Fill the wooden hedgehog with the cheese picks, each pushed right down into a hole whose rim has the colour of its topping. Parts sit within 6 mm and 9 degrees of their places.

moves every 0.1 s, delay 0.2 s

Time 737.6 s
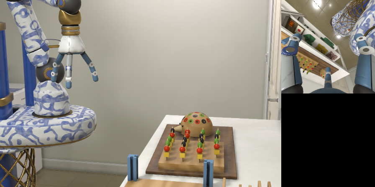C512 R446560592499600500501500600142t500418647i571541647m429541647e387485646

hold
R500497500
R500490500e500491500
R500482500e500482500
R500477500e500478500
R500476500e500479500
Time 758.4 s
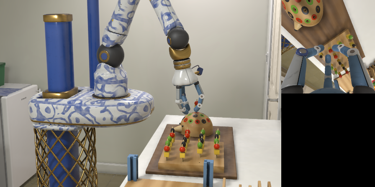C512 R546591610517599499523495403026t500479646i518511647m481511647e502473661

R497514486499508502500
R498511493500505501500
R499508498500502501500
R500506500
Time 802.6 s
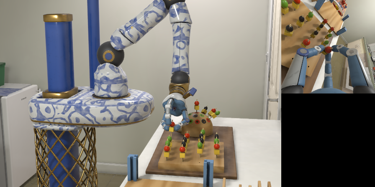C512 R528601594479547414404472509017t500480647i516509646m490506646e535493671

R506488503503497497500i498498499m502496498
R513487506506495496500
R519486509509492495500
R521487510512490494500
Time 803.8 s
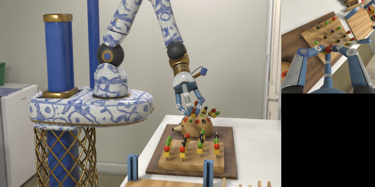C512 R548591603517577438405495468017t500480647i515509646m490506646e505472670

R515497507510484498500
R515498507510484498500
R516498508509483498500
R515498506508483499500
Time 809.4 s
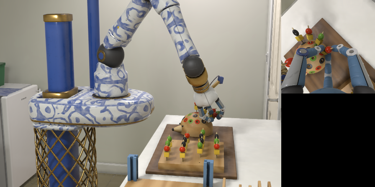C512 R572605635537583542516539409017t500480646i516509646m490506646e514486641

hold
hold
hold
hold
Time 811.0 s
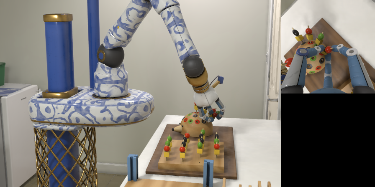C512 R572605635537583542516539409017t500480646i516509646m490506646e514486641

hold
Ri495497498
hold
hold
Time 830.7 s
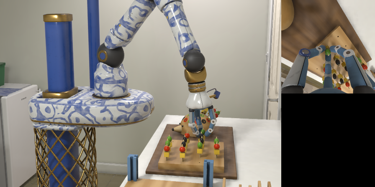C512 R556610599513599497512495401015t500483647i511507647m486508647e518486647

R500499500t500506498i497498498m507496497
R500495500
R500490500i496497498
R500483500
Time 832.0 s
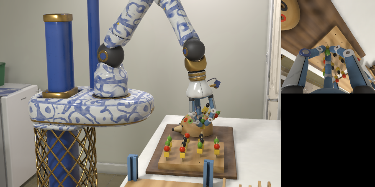C512 R556600599513599497512495401012t500484647i511506647m488508647e514481651

R501489503502499500500
R502488506503498500500
R506485514506496501500
R509483522509493503500
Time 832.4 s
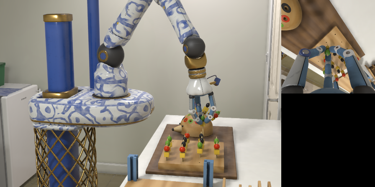C512 R557596600513599499513497401012t500484647i510506646m487507647e512480652

R511485526511491505500t500506498i496498498m506494497
R511488528512491506500i495497497m507494496
R511490529512490506500t500507497
R512491529512490507500
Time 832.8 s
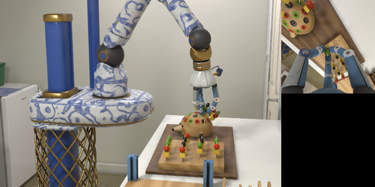C512 R560590609509599511522509403012t500484647i510506646m487507647e512480653

R512493529512490507500
R511496529511490507500
R509499530510490507500
R508502528509491507500
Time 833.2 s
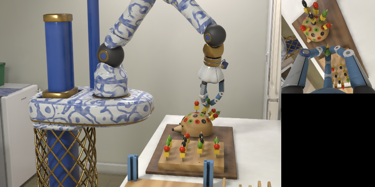C512 R566586624494595531535531412012t500484647i510506646m487507647e519484653

R505505521507494505500
R501508512505497504500
R498509507
R498508504
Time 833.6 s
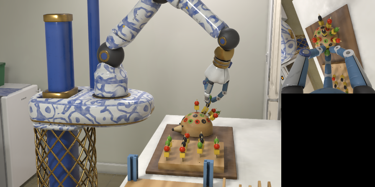C512 R568587635482590540542544420012t500484647i510506646m487507647e524488652

R498505502
R498504501i496497498
hold
hold
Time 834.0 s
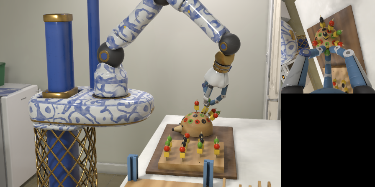C512 R567590636481589541541546421012t500484647i510506646m487507647e525489652

hold
R500501500500499501500
R499503501500499503500
R499504502500499503500
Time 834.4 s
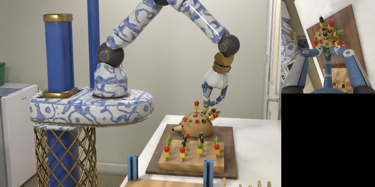C512 R567591636480589541542546421012t500484647i510506646m487507647e525489652

R499504502i497498499m508494496
R499504502500500501500
R498505502
R498505502
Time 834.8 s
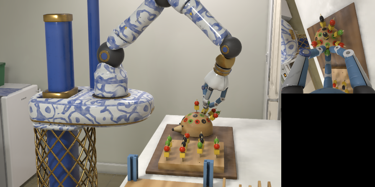C512 R567593637477588541541547422012t500484647i510506646m488507647e527490652

R498504502
R499505502
R499505502
R498505502
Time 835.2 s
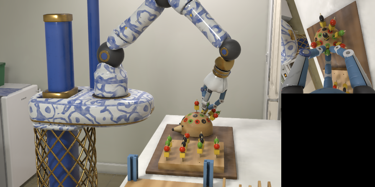C512 R566595638477588541541547422012t500485647i510506647m488507647e527491652

R498505502
R498505501
R498505501
R499504502
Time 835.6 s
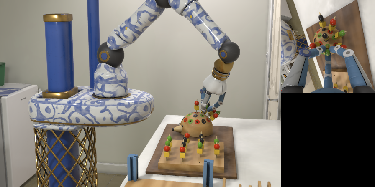C512 R565597639477588541541547422012t500485647i510506647m488507647e528491652

R500500500
R500499500
hold
hold
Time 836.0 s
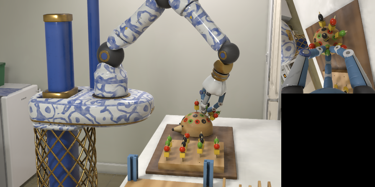C512 R565597639477588541541547422012t500485647i510506647m488508647e528491652

hold
hold
hold
hold
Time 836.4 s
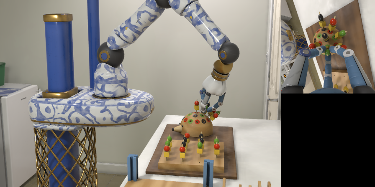C512 R565597639477588541541547422012t500485647i510506647m488508647e528491652

hold
hold
Rt500506497m506493496
Rt500503499i498499499m503497498
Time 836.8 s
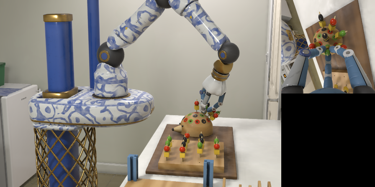C512 R565597639477588541541547422012t500485647i510506647m488508647e528491652

Rt500499500i501500500m500501500
Rt500499500i501501500m499501500
Rt500498500i502501500m499501500
Rt500498500i502501500m498501500
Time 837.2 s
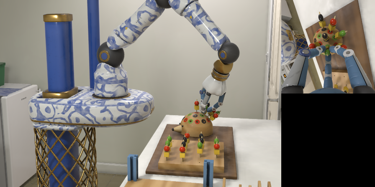C512 R565597639477588541541547422014t500483647i511507647m487509647e528491652

Rt500496500i504502500m496502500
Rt500495500i506503500m495502500
Rt500498500i505503500
hold
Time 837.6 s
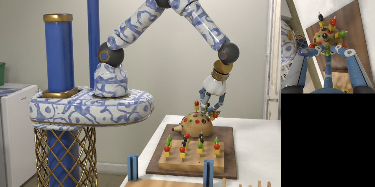C512 R565597639477588541541547422022t500479647i515508647m484510647e528491652

hold
R501496499
R502492497
R503487494500500499500
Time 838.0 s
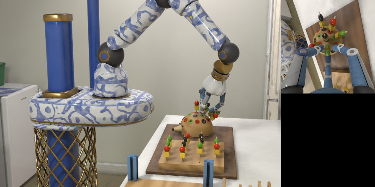C512 R565597639477588541541547422026t500479647i518510647m481511647e528491652

R504484491499501498500
R502484486497502496500
R499487480496503494500
R494491470494504492500
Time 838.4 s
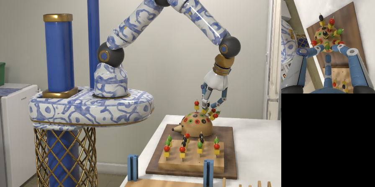C512 R567591635479589540541545421026t500479647i518510647m481511647e526490652

R490494459491506490500
R487498455489507489500
R486501455488507489500
R485505454487506490500
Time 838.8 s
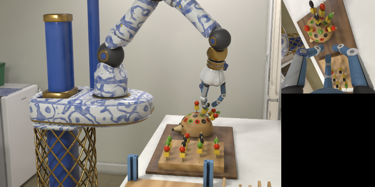C512 R563588618497596529539528412026t500479647i518510647m481511647e517484650

R485507454487506491500
R486511457487506493500
R487514461488505495500
R491515472491503497500
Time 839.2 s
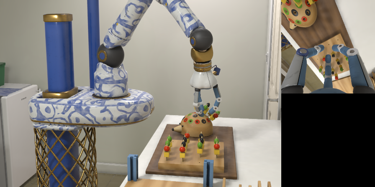C512 R557591600510599513534508406026t500479647i518510647m481511647e512482648

R494514484494502499500
R497512493
R499509497498500500500
R500507499
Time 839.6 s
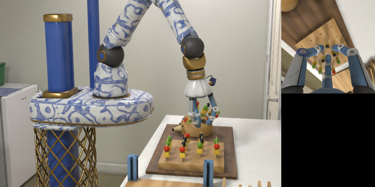C512 R554598589514599501529496405026t500479647i518511647m481511647e512484643

R500505500
hold
hold
R500504500
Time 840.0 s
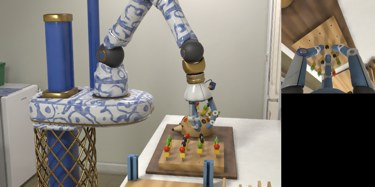C512 R553600588514599500530495405026t500479647i518511647m481511647e513485643

R501509500t500498500i502501500m498501500
R501514500
R500518499
R499517499
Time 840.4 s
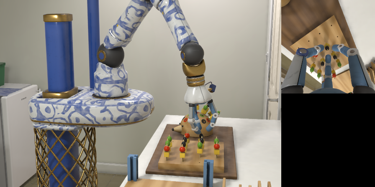C512 R554604588514599500530495405029t500478647i519511647m480512647e514486641

R500512500
R500507500
R500503500
hold
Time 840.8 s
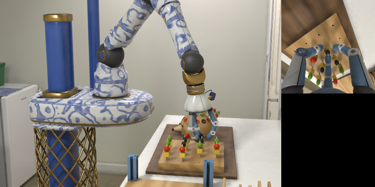C512 R554609588514599500530496405030t500477647i520512647m480512647e516489639

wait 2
Rt500506500i496497500m505497500
hold
Rt500506500i495497500m506497500
Rt500506500i495497500m506496500
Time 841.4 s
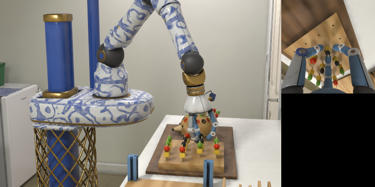C512 R554610588514599500530495405026t500480647i518510647m481511647e516489638

Rt500506500i495498500m506496500
Rt500506499i495497499m506496499
Rt500503498i497498498m504497497
Rt500505497i493496496m508495495
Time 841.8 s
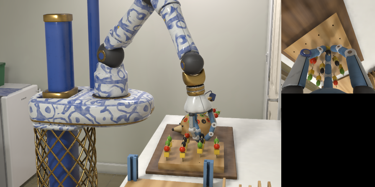C512 R554610588514599500530495405014t500486647i514508647m487508648e516489638

R500498500t500506497i492496496m508495495
R500493500
R500486500
R500480500i493497497
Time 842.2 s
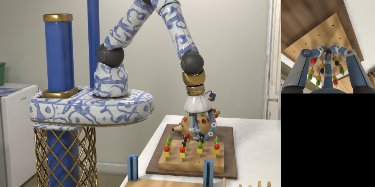C512 R554609588514599500530495405012t500487647i513507647m488507647e516489639

R500481500
R500486500
R500492500
hold
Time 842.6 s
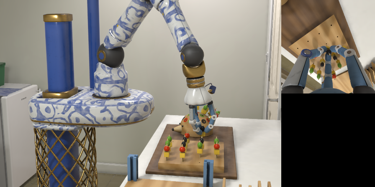C512 R554601588514599499530495405011t500487647i513507647m488507647e513485642

hold
hold
R500495500501501500500
R500491501502502500500
